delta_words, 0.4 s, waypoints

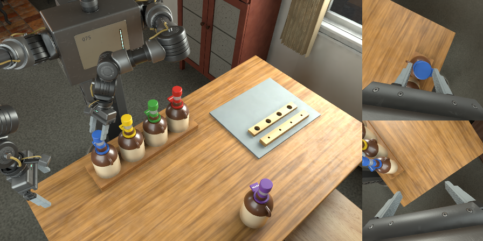R -405 844 463, 25 97 7, 28 0 -96, 110. L -320 953 752, -26 91 -33, -78 0 62, 52. Base. Camera 1234, 0 76 65, 100 0 0

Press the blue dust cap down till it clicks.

R right 0 tipaway 0 L up 11 tipaway 0 B500500500
